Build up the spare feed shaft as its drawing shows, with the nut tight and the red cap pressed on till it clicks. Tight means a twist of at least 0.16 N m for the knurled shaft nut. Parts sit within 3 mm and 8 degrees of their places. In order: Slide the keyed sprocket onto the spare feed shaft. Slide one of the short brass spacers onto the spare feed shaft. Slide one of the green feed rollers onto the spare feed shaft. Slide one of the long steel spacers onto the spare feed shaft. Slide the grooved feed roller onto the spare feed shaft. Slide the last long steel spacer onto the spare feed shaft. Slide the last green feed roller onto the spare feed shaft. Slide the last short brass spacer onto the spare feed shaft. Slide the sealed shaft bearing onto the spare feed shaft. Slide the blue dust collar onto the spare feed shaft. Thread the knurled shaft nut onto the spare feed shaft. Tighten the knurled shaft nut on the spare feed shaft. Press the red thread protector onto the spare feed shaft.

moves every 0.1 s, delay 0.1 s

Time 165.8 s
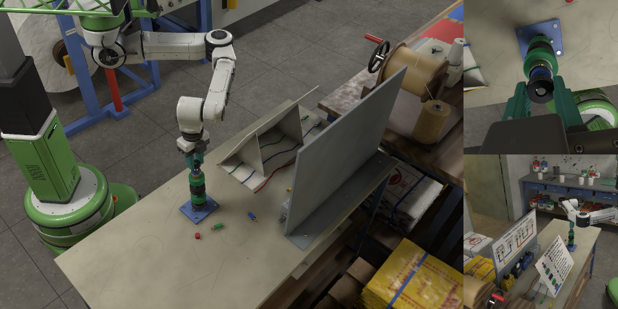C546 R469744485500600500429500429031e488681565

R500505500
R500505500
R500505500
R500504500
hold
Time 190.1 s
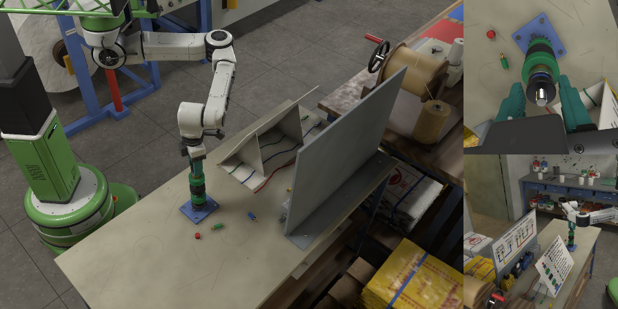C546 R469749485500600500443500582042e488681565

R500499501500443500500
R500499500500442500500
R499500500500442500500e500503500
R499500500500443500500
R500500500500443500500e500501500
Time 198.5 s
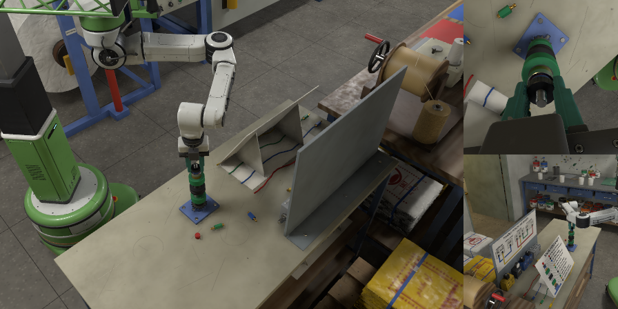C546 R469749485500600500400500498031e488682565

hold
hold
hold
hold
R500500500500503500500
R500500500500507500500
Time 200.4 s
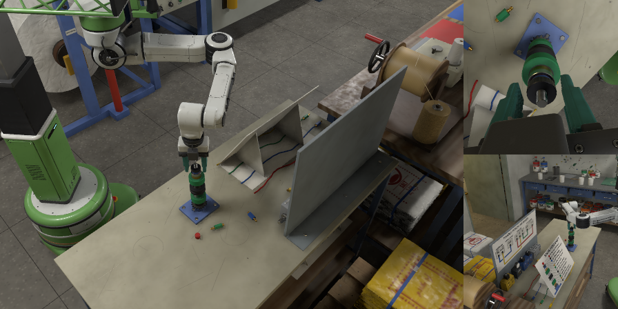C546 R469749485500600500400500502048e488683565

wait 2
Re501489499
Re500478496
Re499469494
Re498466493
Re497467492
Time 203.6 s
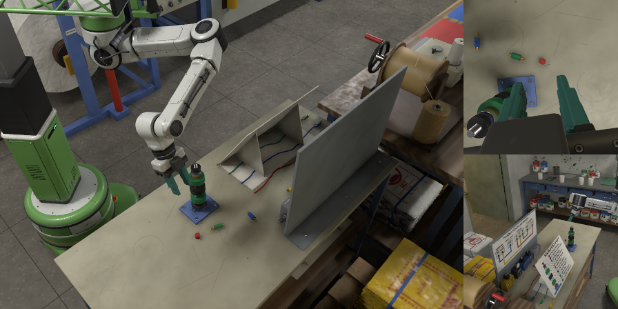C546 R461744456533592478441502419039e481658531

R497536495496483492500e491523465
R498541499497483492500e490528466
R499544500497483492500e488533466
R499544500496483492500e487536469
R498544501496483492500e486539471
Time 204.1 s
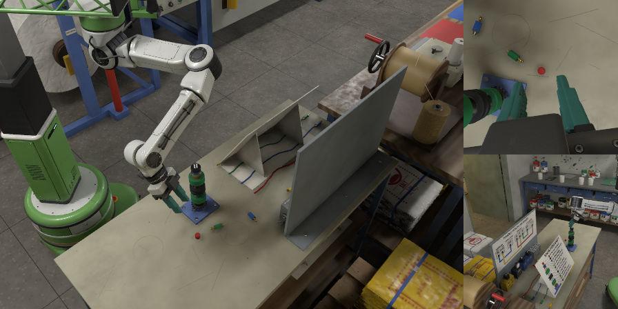C546 R460764454551585485468503405039e476673514

R499545502497484492500
R503543501498486492500
R507541501498488494500e486535485
R510532500498492496500e491524492
R510522499e496515498
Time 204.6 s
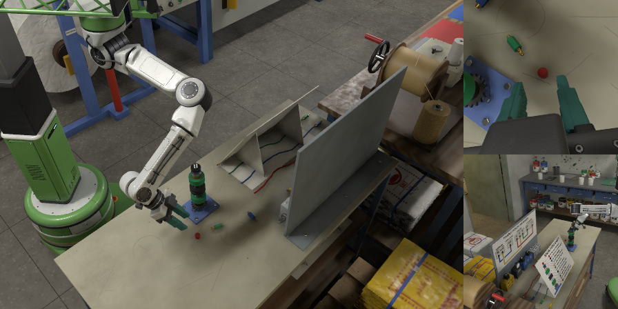C546 R462786454564577497494501400039e469692505

R507511500
hold
hold
hold
R505506499
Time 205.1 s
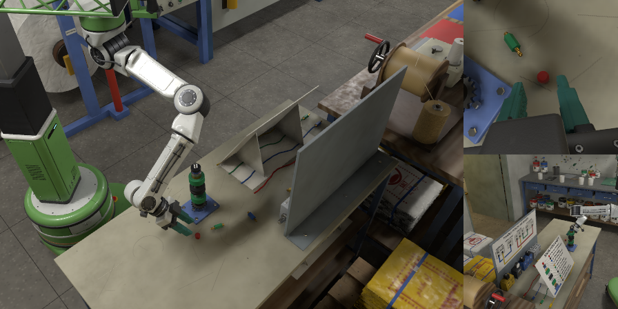C546 R464791454564576497495500400039e469694505

R510513499
R514518500
R515518500
R513516499e500508503
R510512499500500500461e499506501
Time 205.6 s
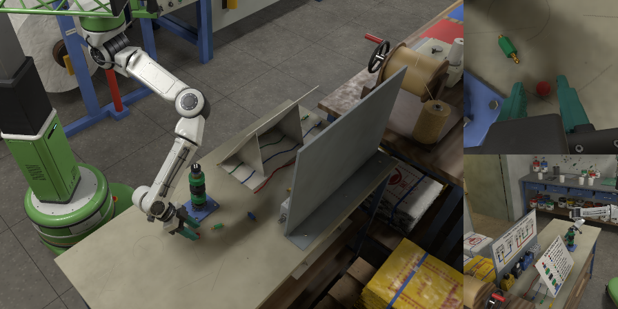C546 R471799454564577497495500400039e469699507

R505507499e499503500
R502503500
hold
hold
hold
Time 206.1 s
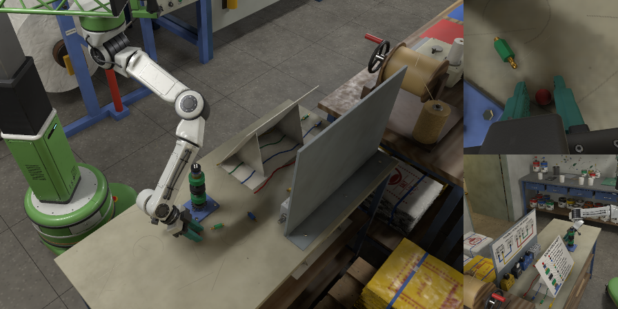C546 R472801454564577497495500400023e469700507

hold
hold
R500500500
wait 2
R499488501
R497475502
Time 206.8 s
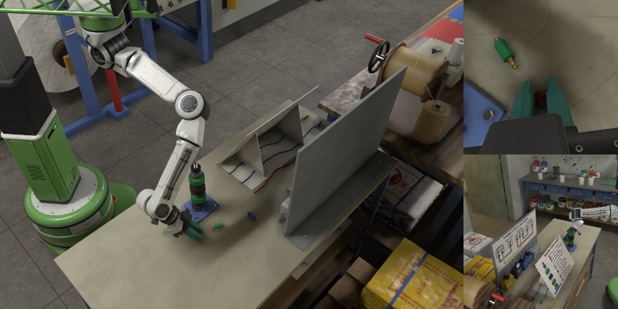C546 R472799454564576497495500400018e469699507

R491462505e509472504
R485457509500501500500e508468503
R478455513500502500500e507466503
R474457517e505470503
R473457519501501500500e504472503
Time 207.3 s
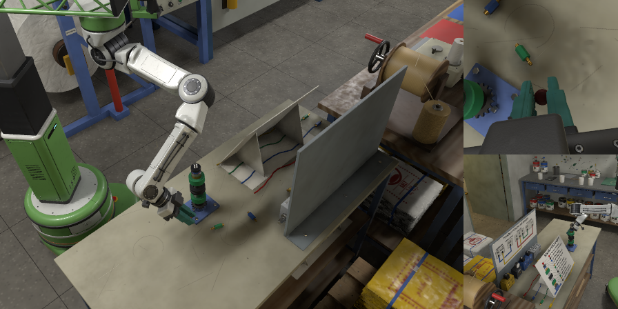C546 R463778459564577495493499400018e473684509

R475457521501502500500e503472504
R481456524e505469509
R488455526500501500500e507468515
R499455527500502500500e509464523
R509455527e511461532
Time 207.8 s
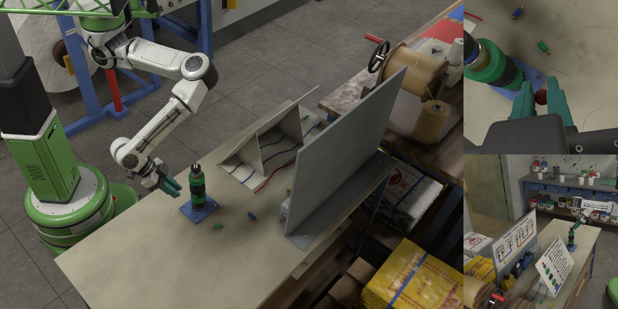C546 R455755471563577493489500401018e476668516

R519457525500502499500e511460539
R526460523e509461544
R529465521501502500500e509469549
R529471518e511485551
R523486514500501500500e509499538
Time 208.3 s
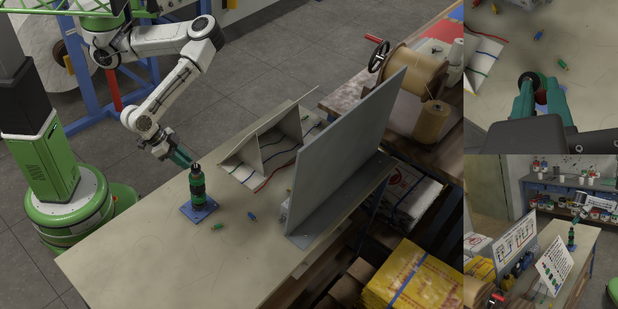C546 R468736483563577491485500401018e482651539

R516499509
R508503504
hold
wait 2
R499500500
R498500499
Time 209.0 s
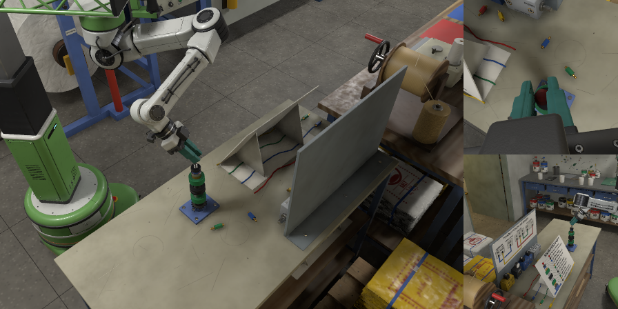C546 R472736485564577490485500401018e483652545

R498501498
R499504499
R500506500
R500506500
R500505500
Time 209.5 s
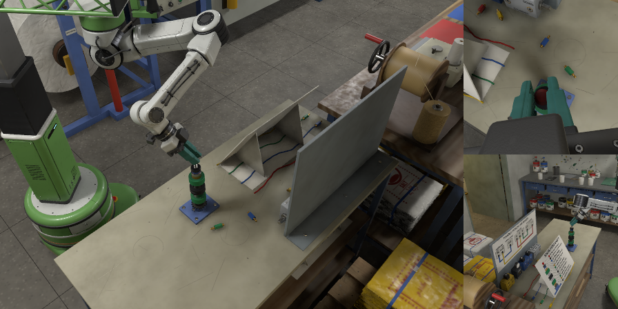C546 R472738485564577490485500401018e483654544

R500505500
R500506500500501500500
R500506500
R499506501
R499505500
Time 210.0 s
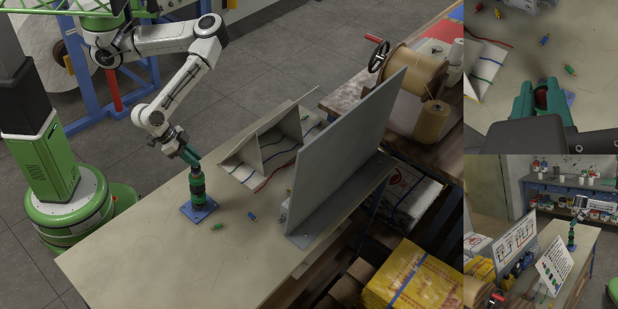C546 R472741485563577490484500401018e484656543

R500506500
R499506500
hold
R499506500
Re500501499
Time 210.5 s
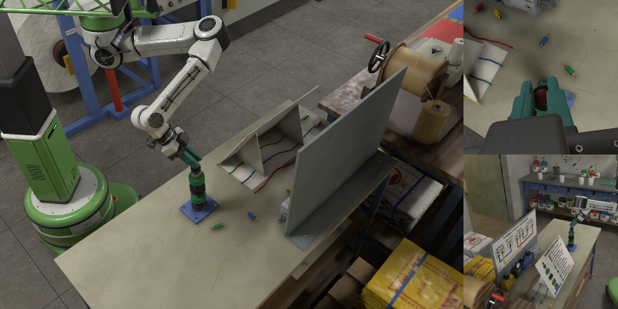C546 R472742485564576490485500401018e484657543

hold
hold
R499502500
R499500500500500501522
R499499500
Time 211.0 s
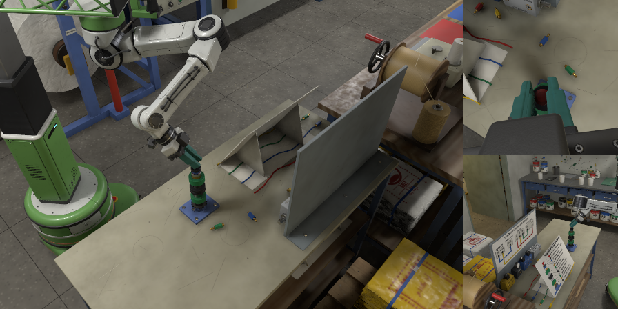C546 R472742485564576490485500401018e484657543

R499499500500500501500
hold
hold
hold
hold
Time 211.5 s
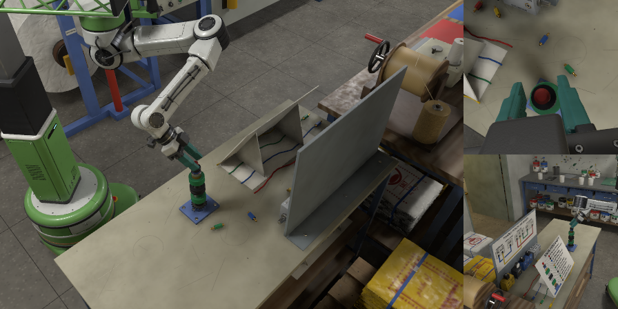C546 R472742485564577490485500401040e484656543

hold
R491492502
R481484503
R468481505e493489483
R459482506e490491473
R455485507e489495467
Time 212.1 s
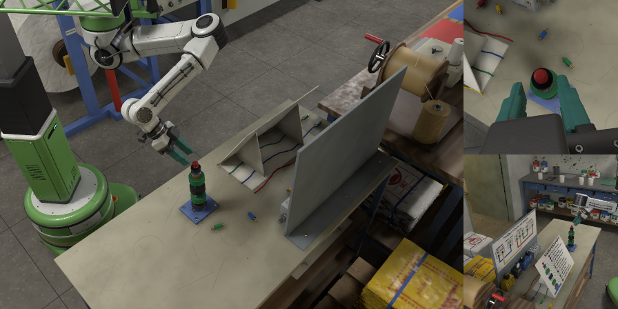C546 R460735486563577490484500401040e482653537

R458488507e488500466
R467491505e489501471
R476493503
R488496502
R495499501
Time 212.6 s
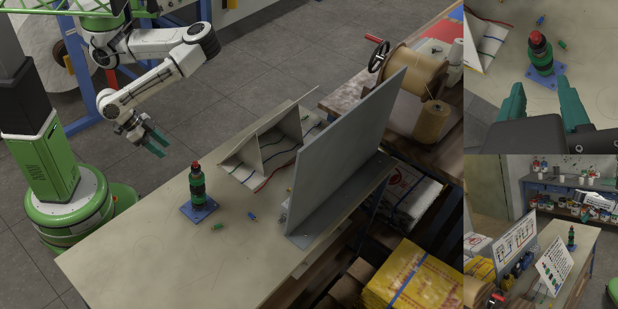C546 R444730489564577490485500401040e477653524

hold
hold
hold
hold
hold
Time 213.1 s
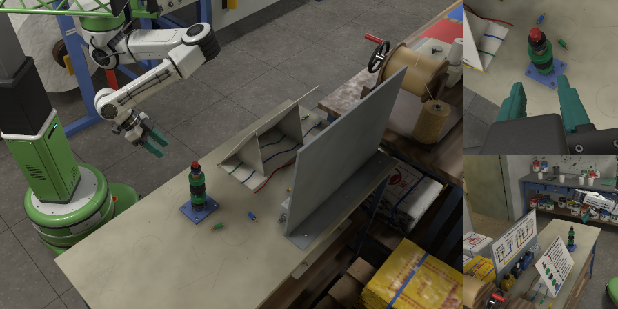C546 R444730489564577490485500401040e477653524

hold
hold
hold
hold
hold
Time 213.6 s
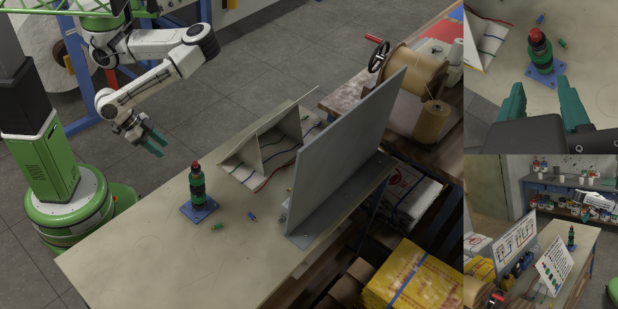C546 R444730489563577490485500401040e477653524

done
